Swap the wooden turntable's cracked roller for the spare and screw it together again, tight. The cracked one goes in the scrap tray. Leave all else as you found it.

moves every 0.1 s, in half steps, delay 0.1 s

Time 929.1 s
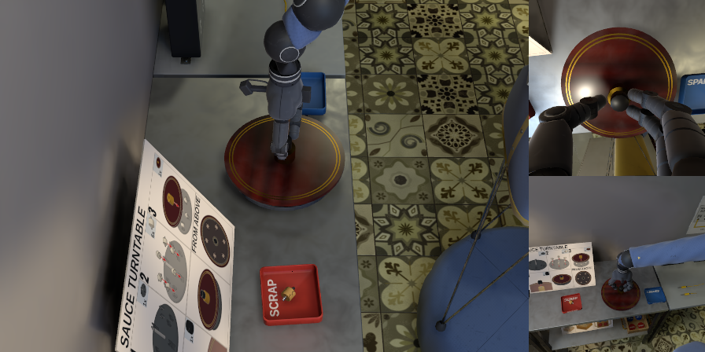C550 R507822550501600500500500600034t500471676i515528678m485528678e571675624

R504498499500398502500
R504498499500398502500
R504498499500402500500t500504500i500495500m500496500e512492481
R502496500500412500500e485512520
R502498500500434500500t500504500i500495500m500496500e469522540
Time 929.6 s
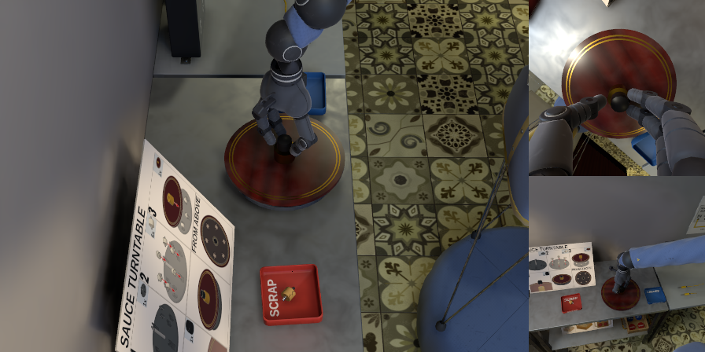C550 R508822550500600500421500561030t500473676i515525678m485526678e575672620

R500498500500468500500t500504500i500495500m500501500
Rt500504500i500495500
R504498497500500500500t500501500i500495500
Rt500503499i500497499m500497499
Rt500510496i500491496m500490497
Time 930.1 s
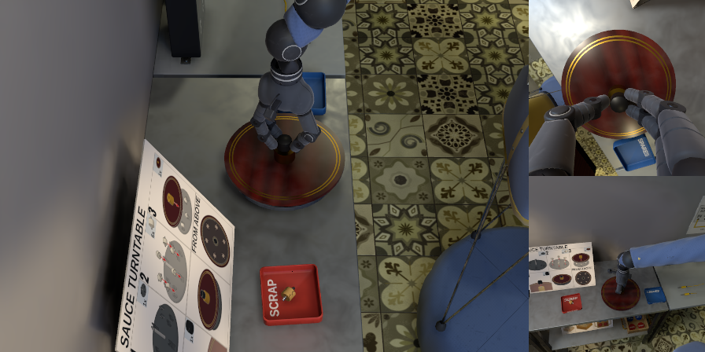C550 R508822550500600500413500549025t500477676i515522679m485527678e573674623

Rt500517493i500485494m500485495
R500498498500512500500t500522490i500481492m500481494e482516516
R500498498502536500500t500524489i500479492m500480493e465532538
R498498498502562500500
R498498498500586500500t500520492i500484494m500484495
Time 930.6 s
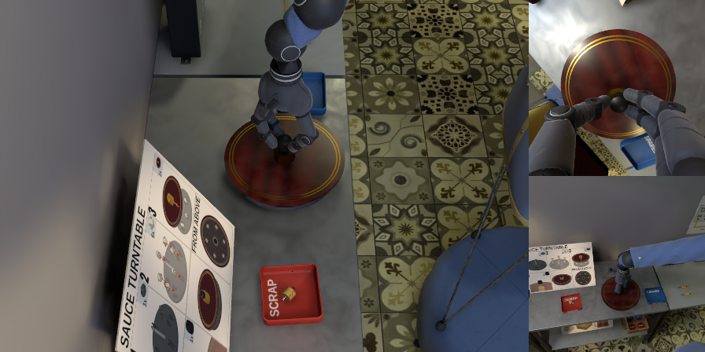C550 R507822550501600500428500569020t500479675i515519678m485523677e568678629

R498498498500598502500t500524489i500481492m500482493
R498498500502602500500t500526487i500479491m500479492e470530526
R498498500502602500500t500527487
R498498500500602500500
R498498502500602500500e472532527
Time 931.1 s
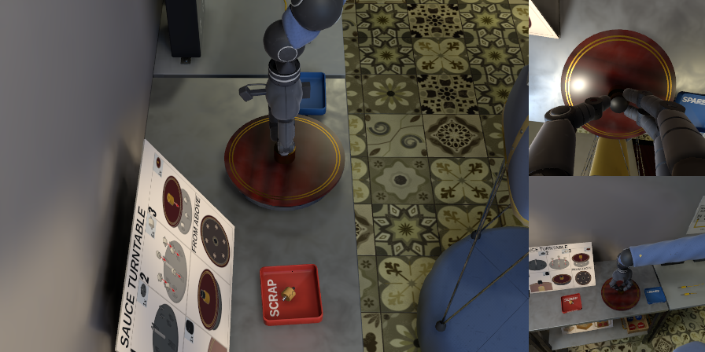C550 R506822550500600500514500599019t500479675i515519678m485523677e560687638

R498498504500602500500
R499498504502602500500
R499498504502602500500e475532519
R501498504502602498500
R501500504500600500500e477530519
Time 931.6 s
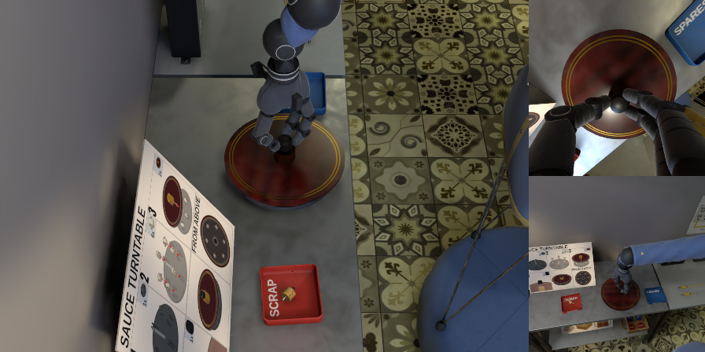C550 R506822551500600500589500545019t500479675i515519677m485523677e553695644

R501500504500600500500
R504498502502596500500
R504498502502590498500e482528512
R504500502500586498500e491516507
R506500503500586500500e493512505
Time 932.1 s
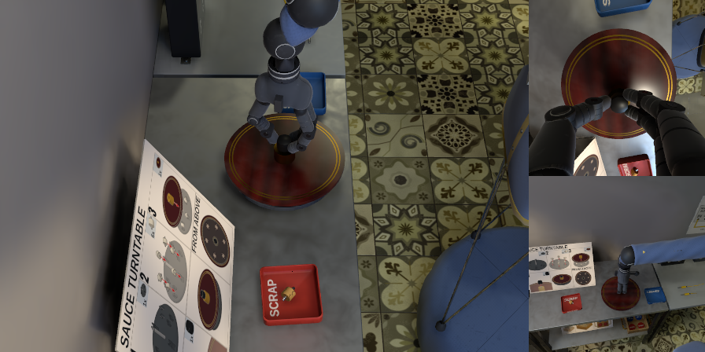C550 R506822552500600499591500460019t500480675i515519677m485524677e549702649

R506498501502592500500
R506498501502596498500e483526508
R506500499500596498500
R506500499500596500500t500525488m500477491e483530510
R506500497500596500500
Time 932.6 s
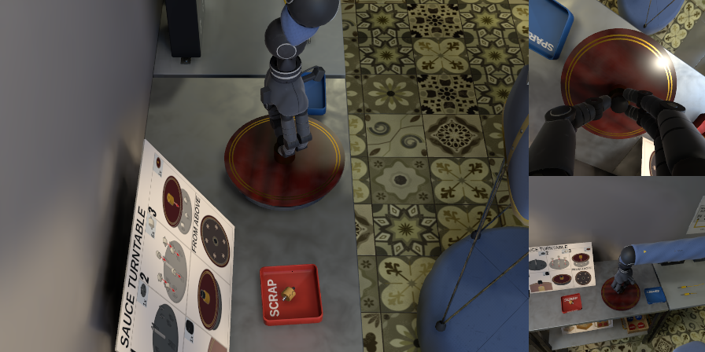C550 R507822552500600500526500403019t500480675i515520677m485524677e546708652

R506500497500598500500e483528504
R504500497500598498500
R505500495500598498500
R503500494500594500500e492512497
R503500494500586500500e514472486
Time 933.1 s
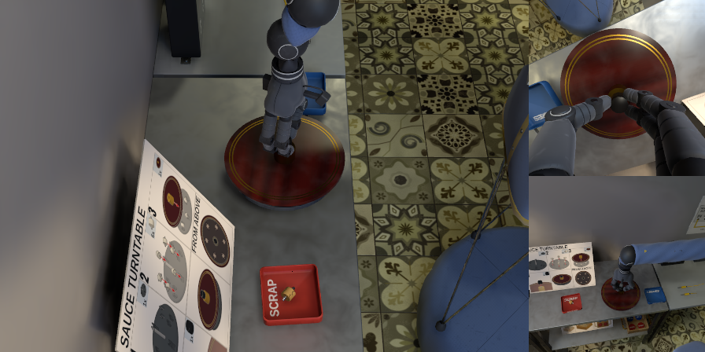C550 R508822551500600500439500421019t500480675i515519677m485524677e542714653

R503498494500570500500t500517493i500486495m500485495e514472486
R502498496500540500500t500504499i500496499m500496499
R500496498t500499500i500501500m500501500
Rt500498500i500502500m500502500
R502498498t500497500i500503500m500503500
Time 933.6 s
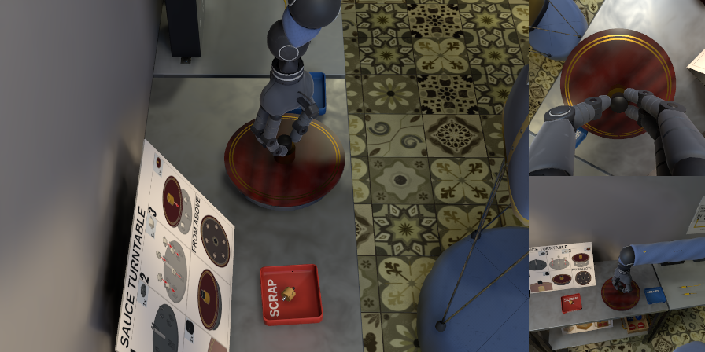C550 R508822551500600500417500445025t500477675i515522678m485526677e544710652

Ri500503500m500503500
Rt500498500
R502498498500492500500m500501500
R502498500500470500500t500498500i500503500m500499500
R500498500502444500500t500497501i500503500e507486493
R500496500502420500500t500497501i500503500
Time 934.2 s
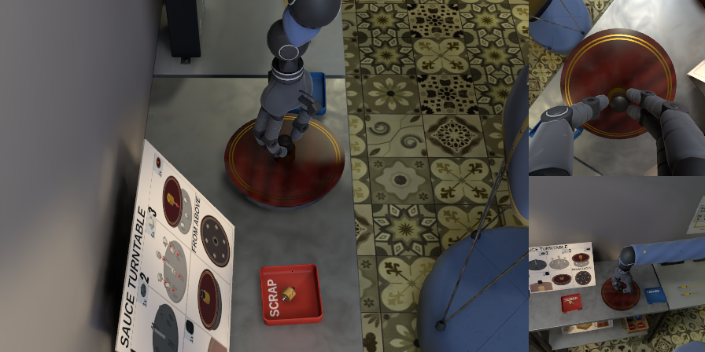C550 R508822551500600500431500428030t500474676i515526678m485527677e545708651

R500496500500408500500t500497501m500500501e515474492
R498498502500404500500
R498498500500402500500e515474490
R498498498500402500500
R498498498500404500500e516474486
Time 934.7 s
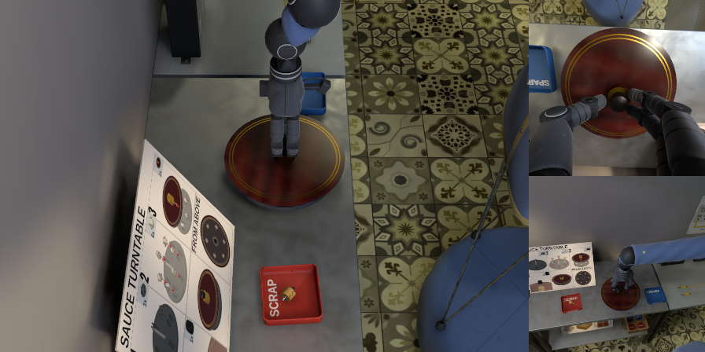C550 R507822552500600500514500401034t500471677i515528678m485528678e550701648

R496498498500404502500
R499498496500404502500e518474484
R501498496500402500500
R501496496500400500500e519474478
R501496496500398500500
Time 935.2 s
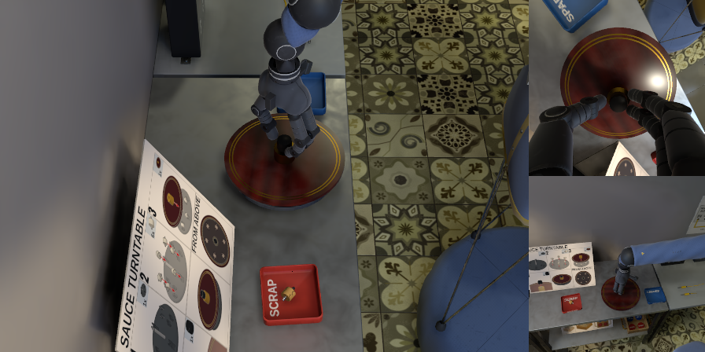C550 R506822551500600500587500451034t500471677i515528678m485528678e555693643

R502498496500398500500e519472476
R501498496500400502500
R501498496500400502500e521472474
R502498496500398500500
R502496496500398500500e524474473
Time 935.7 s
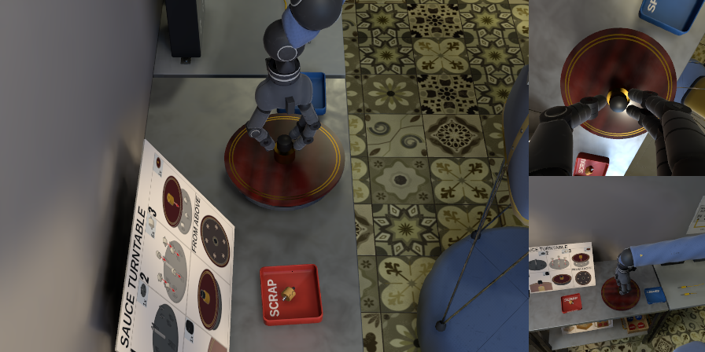C550 R506822551500600500590500544034t500471677i515528678m485528678e561685636

R502496496500398500500
R502496496500398500500e524474471
R504498499500400500500
R504498499498400502500e526476469
R504498499498398500500
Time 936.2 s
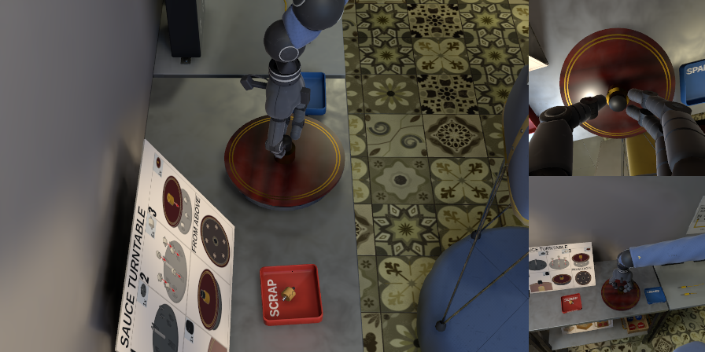C550 R507822550500600500516500599034t500471677i515528678m485528678e569677627

R504496499500398500500
R504498499500398502500
R504498499500398502500t500501500i500499500m500498500e525480463
R504498499500404500500t500505500i500495500m500494500e508494485
R502498498500416500500e478518528
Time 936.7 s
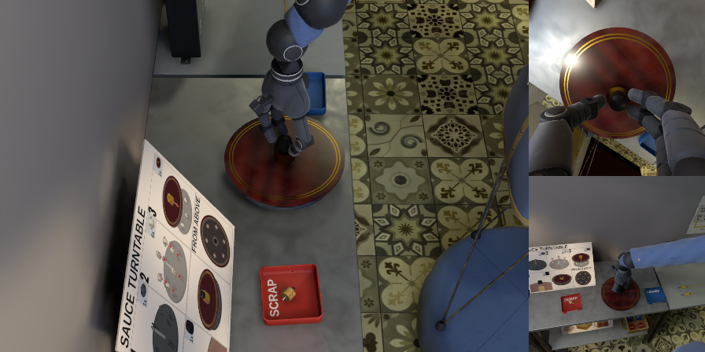C550 R508822550500600500429500570031t500472677i515527678m485526678e576671619

R502500500500442500500t500505500i500495500m500494500e469526540
R500498502500474500500t500505500i500499500m500499500
R502498498t500501500i500499500m500499500
Rt500513495i500490497m500490496
Rt500523489i500481493m500481492
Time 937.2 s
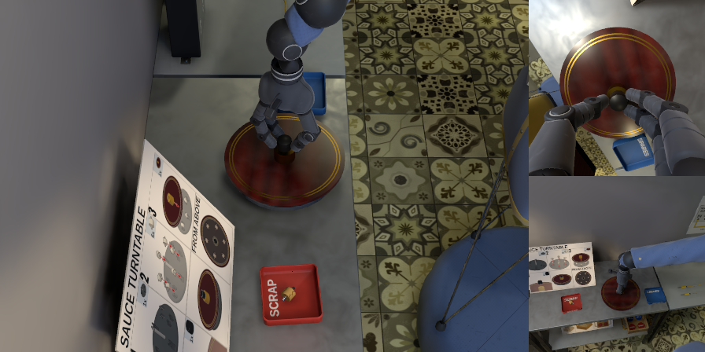C550 R508822551500600500413500549023t500477677i515523678m485522678e572674624

Rt500529486i500476490m500476490
hold
R500496498500516500500t500528487i500477491m500477491e477520525
R500496498500542500500e460534543
R500496498500568500500
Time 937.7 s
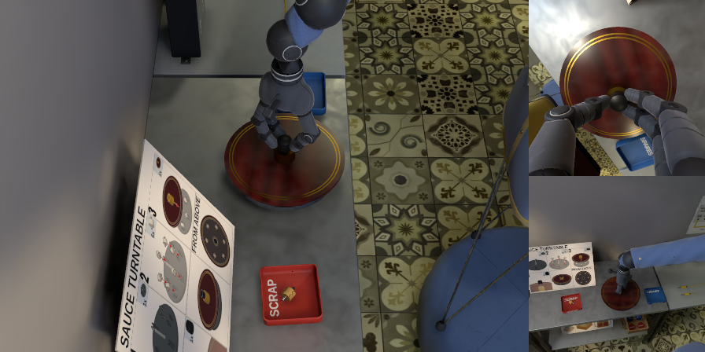C550 R508822551500600500421500561019t500478676i515521677m485519677e568678629

R501496496500588500500
R501498496502600500500
R499496496502602498500
R498496498500602498500e471532523
R498498498500602500500
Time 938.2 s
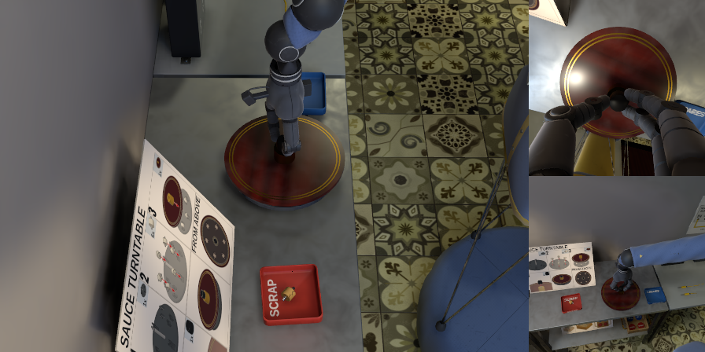C550 R507822550501600500499500600019t500478676i515521678m485519678e560686637

R500498498502602500500
R498498498502602500500e473532519
R498498498502602500500
R500498500502602500500
R500498500500602500500e478532517
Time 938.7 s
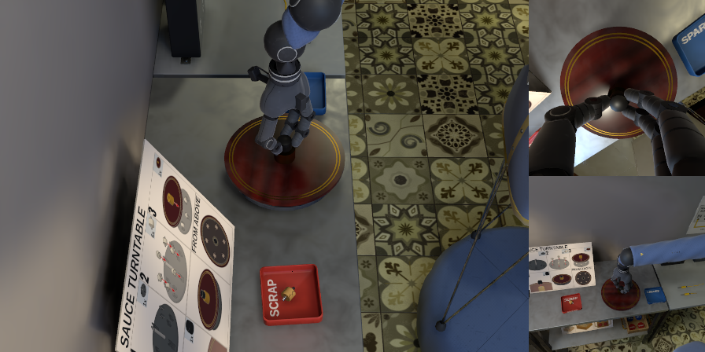C550 R507822550500600500581500558019t500478676i515521678m485519678e554695643

R500498500500600500500
R500498500500598498500
R500498500500596498500e478532513
R500498500502592498500
R502498500502588500500e492514503
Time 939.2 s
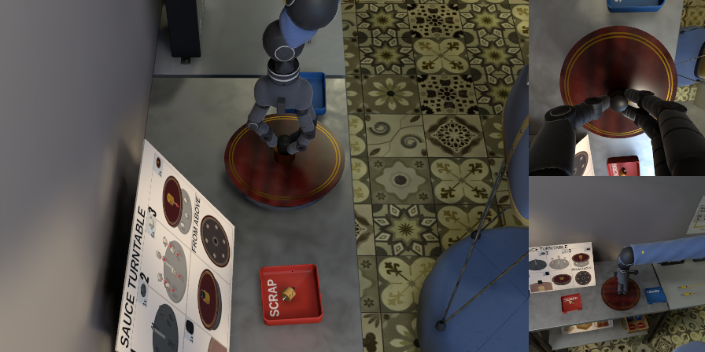C550 R506822551500600500596500471019t500479676i515521678m485520678e548702648

R502498500500588500500
R502498500500594500500e486522512
R502498502500598498500
R502498500500596500500
R502498500500596500500e484530512
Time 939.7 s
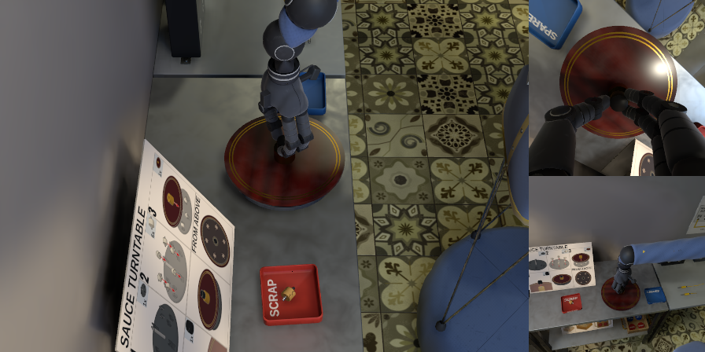C550 R506822551500600500538500408019t500479676i515521678m485520678e545708651

R504498501500598500500
R502498498500598498500e485528508
R502498498500598498500
R502498498502598500500
R502498498502594500500e500500498
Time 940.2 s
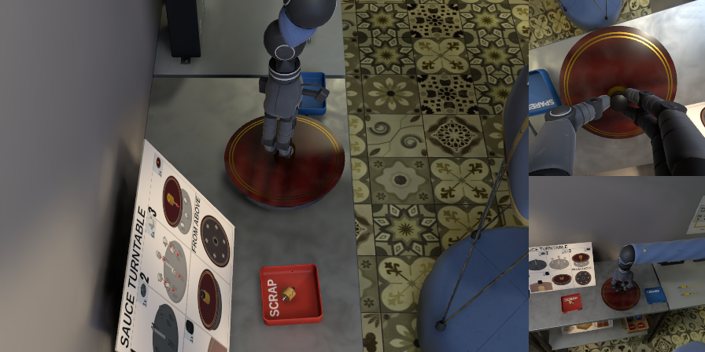C550 R507822552500600500450500414019t500479676i515521678m485519678e541715653

R502498498500586500500e519462490
R502496498500562500500t500515494i500488496m500489496e522460489
R500496500500528500500t500501500i500500501m500500501
R500496500t500499500i500501500m500501500
R500496500500500502500t500498500i500503500m500502500
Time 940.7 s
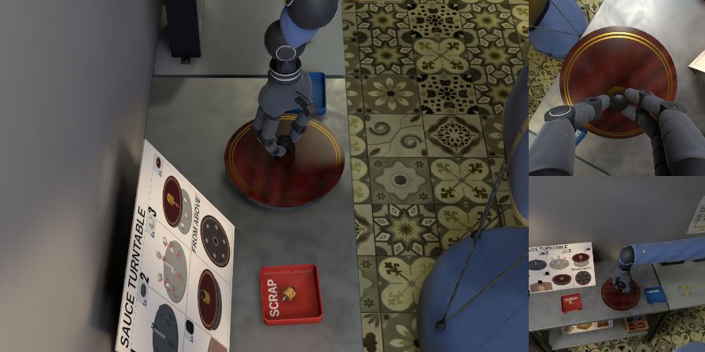C550 R507822551501600500417501445023t500477676i515523679m485521679e545709651

Rt500497499i500503499m500503499
Rt500495500i500504500m500507500
Rt500495500i500504500m500506500
R502498496500494500500t500497501
R502498496500472500500i500501500
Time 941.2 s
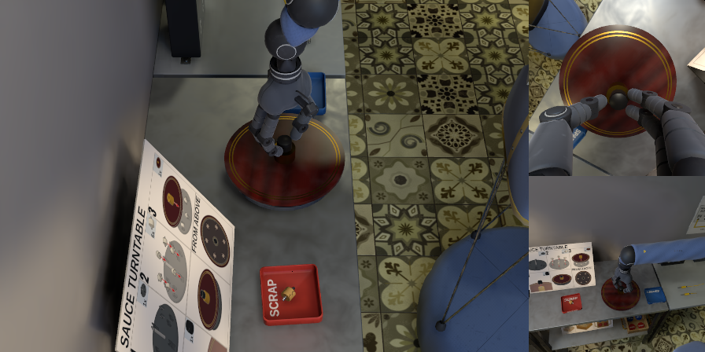C550 R507822552500600500418500443034t500471676i515528678m485527678e545709652

R502498498500446500500e509484493
R500496498500422500500
R500496498500408500500e514476488
R500498498500404500500
R500498498500402500500e516474486
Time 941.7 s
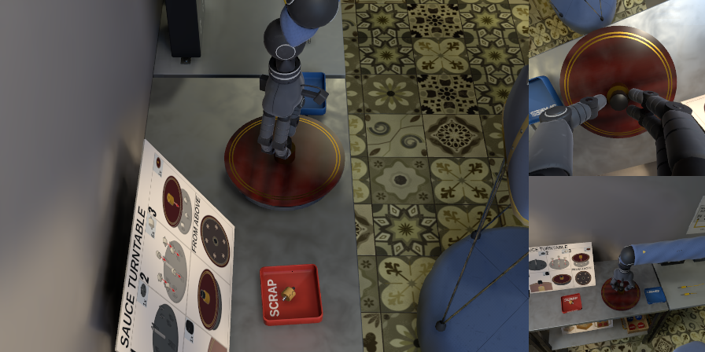C550 R507822552501600500475500403035t500471677i515528678m485528678e549703649

R500498498500402502500
R500496498500404502500e516472484
R501498496500404500500
R501498496500402500500e517474480
R501498496500402500500
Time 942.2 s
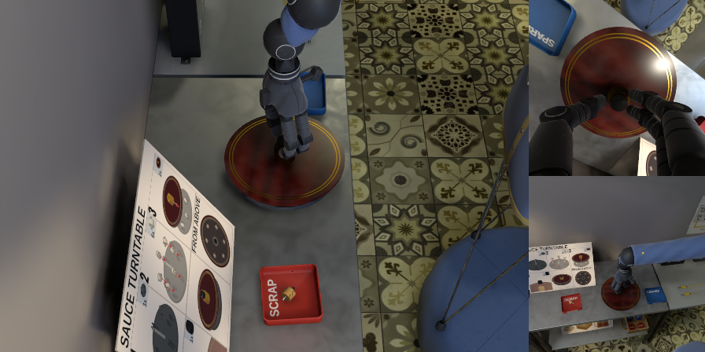C550 R507822551501600500562500422035t500471677i515528678m485528678e554695644

R501496496500402502500e521472478
R500498498500400502500
R501496496500398500500e521472476
R501496496500398500500
R501496496500400500500e524472473
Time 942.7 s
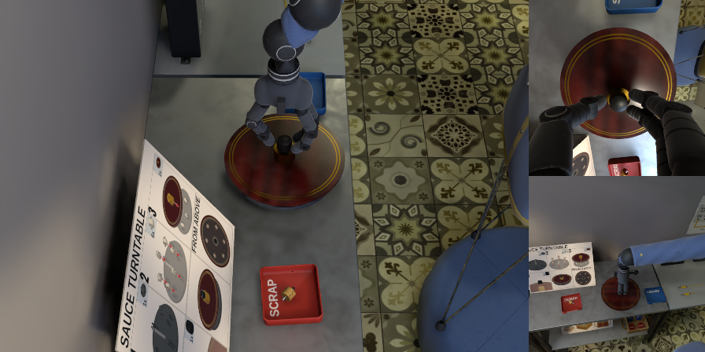C550 R506822551500600500600500505035t500471677i515528678m485528678e560686637

R502498496500400500500
R503498494498398502500e524472471
R502498496498398502500
R504496497500398500500
R504498497500400500500e525478465
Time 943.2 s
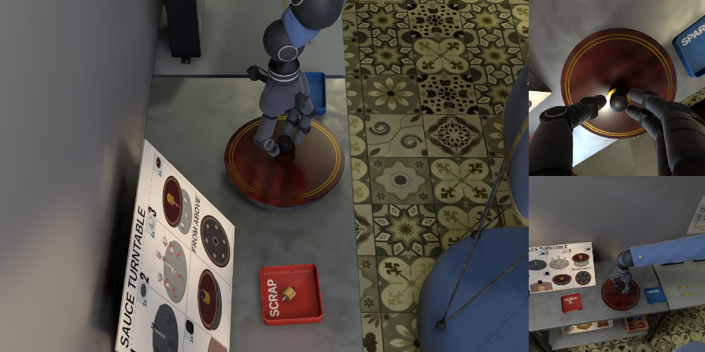C550 R507822550500600500553499585035t500471677i515528678m485528678e567678629

R502498496500398500500
R504496499500398502500
R504496499498400502500e526480467
R504496499498400500500
R504498499500398500500
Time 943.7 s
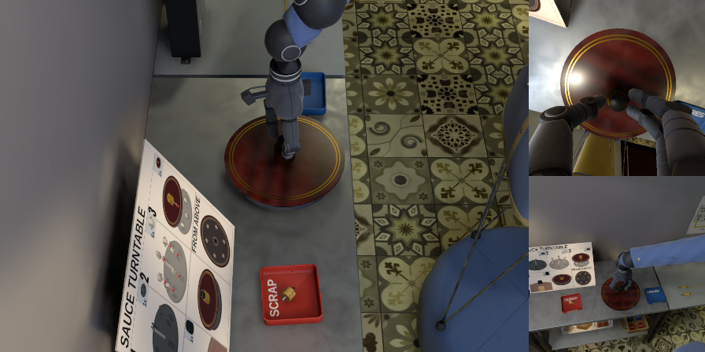C550 R507822550500600500461500592035t500471677i515528678m485528678e576672619

R504498501500404500500t500505500i500495500m500495500e508494483
R502498500500414500500e481512524
R500498500500438500500t500505500i500495500m500495500e469520540
R500500500500470500500t500505500i500495500m500499500
Rt500501500i500495500m500501500
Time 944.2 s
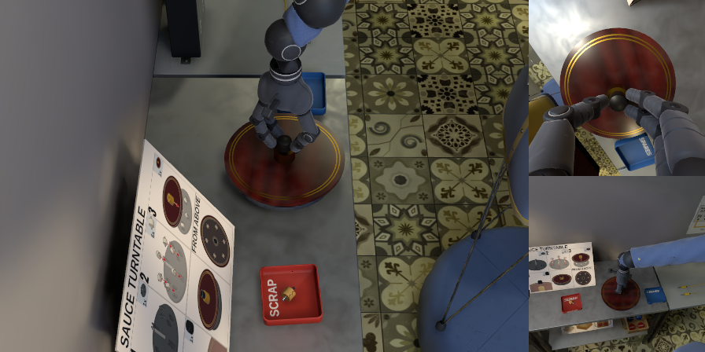C550 R507822551501600500413501549025t500475677i515523678m485523678e574673621

Ri500495500
R502498498t500506498i500496499m500495499
Rt500517494i500487495m500487496
Rt500519492i500486494m500485495
R502498498500512502500t500522491i500483493m500484494e481516524
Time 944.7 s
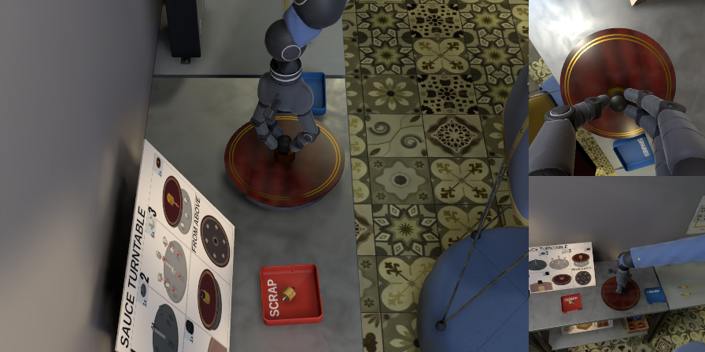C550 R507822550501600500413501549021t500478676i515521678m485522678e574673621

R502498498500536502500e464530544
R500498498500562500500i500483493m500484494
R500498498500586500500t500524489i500480492m500481493
R500498498500600500500t500527487i500479491m500479492
R498498500500604500500t500529486i500477490m500478491
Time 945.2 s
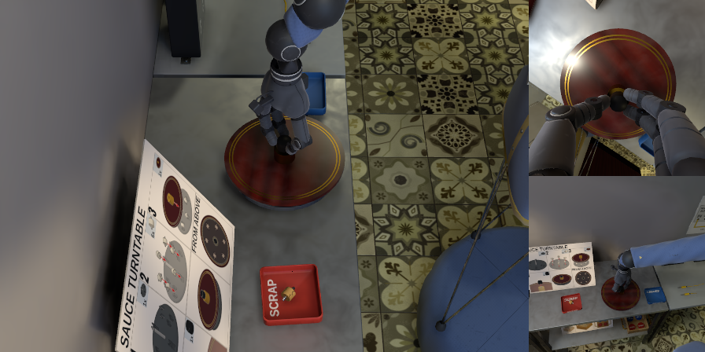C550 R507822550500600499458501591020t500479676i515520678m485521677e566680632

R498498500502604500500e471532525
R500498500502604500500
R500498502500604500500e473530523
R500498502500600500500
R500498502500598500500
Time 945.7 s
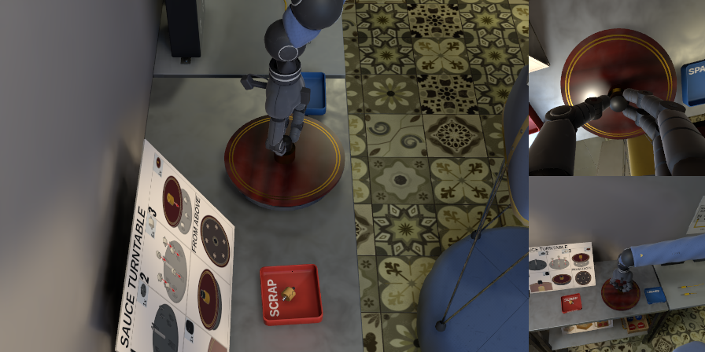C550 R506822550499600499552501586019t500478676i515519678m485521677e559688640

R500498502500600498500e475534521
R502498502500600498500
R502498502502598500500
R502500502502598500500e476532515
R504498502500598498500
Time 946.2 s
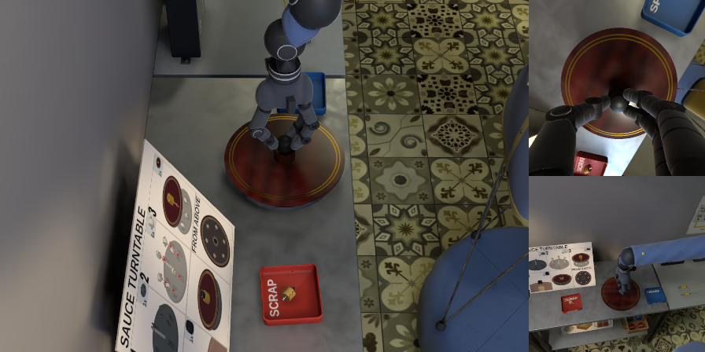C550 R506822551499600500600501510019t500479676i515520678m485521677e552697646

R504498502500598498500e478530515
R504500502500594498500
R504500501500590500500e487520506
R504498501500590500500e494512501
R506498499500594498500
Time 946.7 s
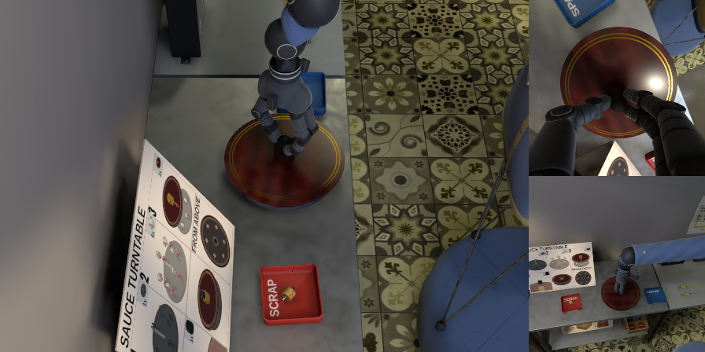C550 R507822552499600500570500429019t500479676i515520678m485522677e549702649

R504500499500598498500e483528508
R504500499500598498500
R504498499500590500500
R504500499500576500500e487522506
R504498499500560500500e496504498
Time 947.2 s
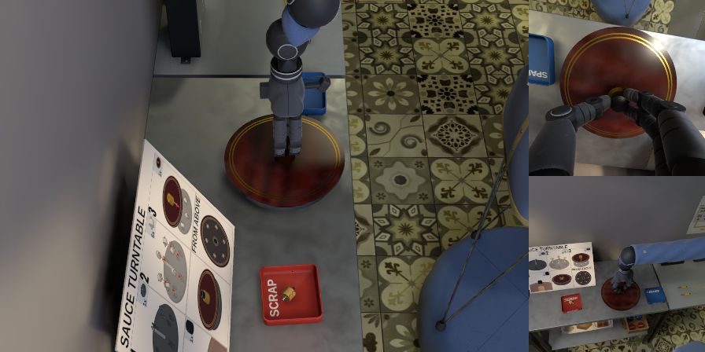C550 R507822552499600500493500400019t500480676i515520678m485522677e545709652

R502498496500546500500e501496496
R502498496500536500500
R502498498500528500500
R502498498500518500500t500528487i500477490m500476491
hold
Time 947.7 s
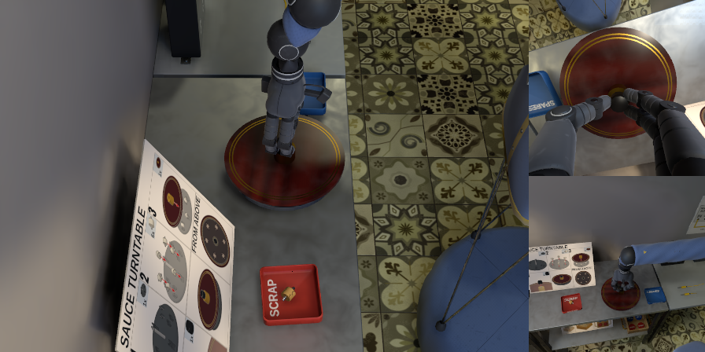C550 R508822551499600500463500407019t500480676i515519677m485523678e545709652

hold
R500500498500510500500
R500500498500516500500
R500498498500518500500e502496496
R500498498500516500500e507488495
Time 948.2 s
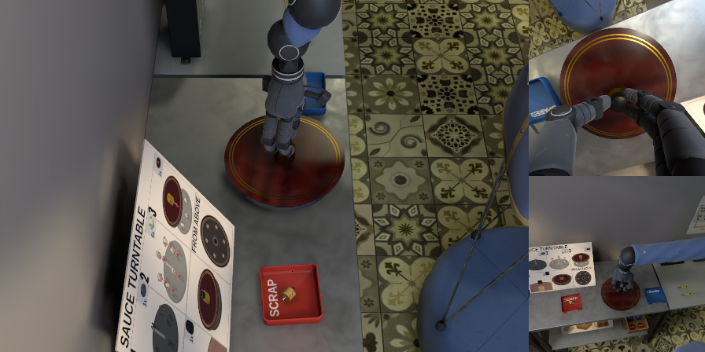C550 R508822551500600500456500410019t500480676i515518677m485523678e545709652

R498498498500512500500t500527487i500479491m500474490
hold
R498500500
hold
Rt500521491i500485494m500480493
R498498500t500507497i500495498m500493498
R498496500t500499500i500501500m500501500
Rt500498500i500502500m500502500
R498492500t500497500i500503500m500503500
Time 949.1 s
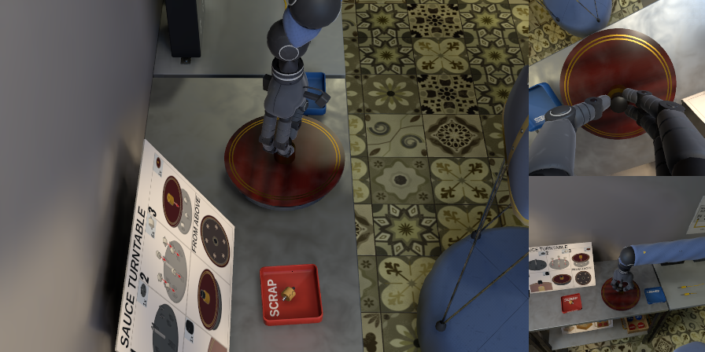C550 R508822551500600500452500412022t500478676i515519677m485525678e545708651

R498466500499500504500t500496500i500504500m500503500
R504436501497496506500t500487500i500515500m500511500e529464512
R520414504494488513500i500516500m500509500
R533408510493482521500i500511501
R548412518490476529500t500497501i500504500
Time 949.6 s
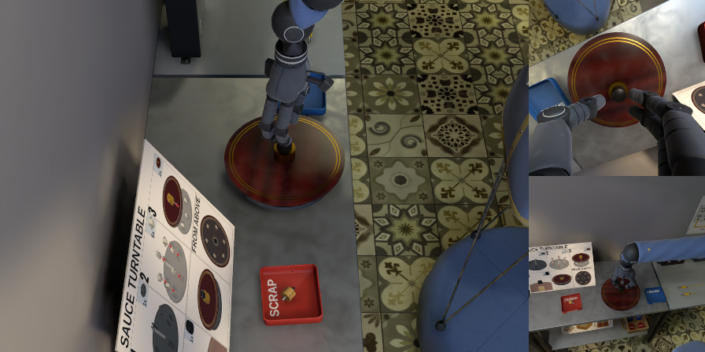C550 R510808552492600497457494410047t500465676i515534678m485535678e555698659

R558424523490474531500e570460585
R552438521493478527500
R541454513496484520500
R522478505499490508500
R506492499t500499500
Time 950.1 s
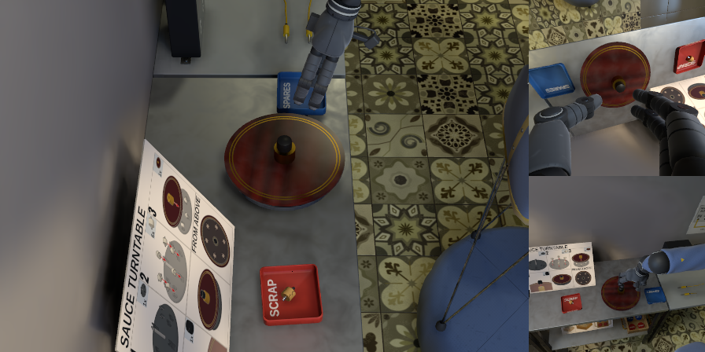C550 R521791558471595486478479405050t500464677i515536678m485536678e569690675

hold
R502498498
hold
hold
hold
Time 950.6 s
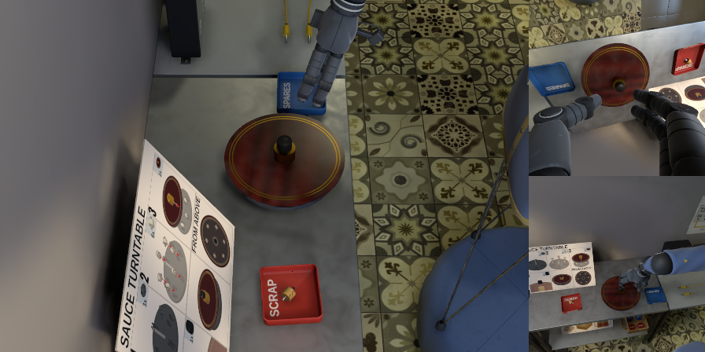C550 R522791558471595486479480404050t500463677i515536678m485536678e569690675

hold
hold
hold
hold
hold
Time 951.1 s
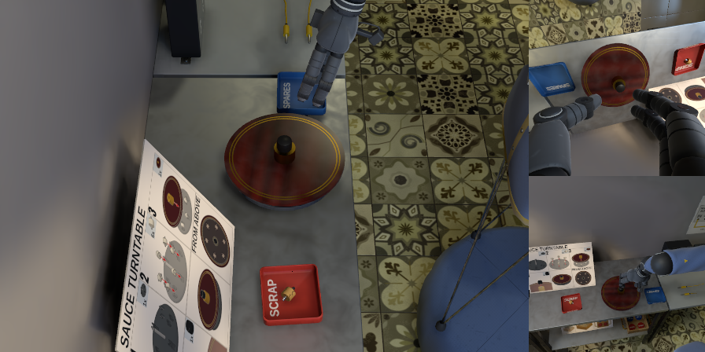C550 R522791558471595486478480404050t500463677i515536678m485536678e569690675

hold
hold
hold
hold
hold
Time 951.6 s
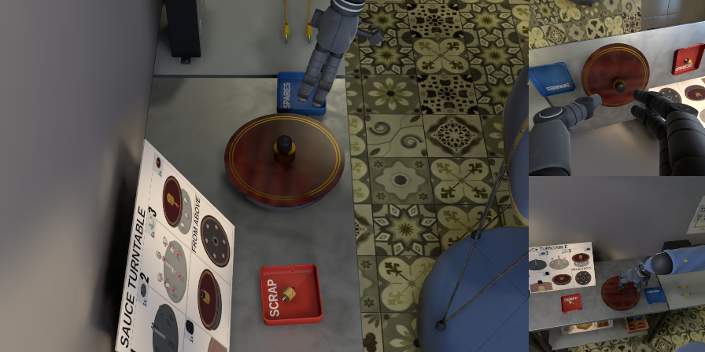C550 R522791558471595486478480404050t500463677i515536678m485536678e569690675

done
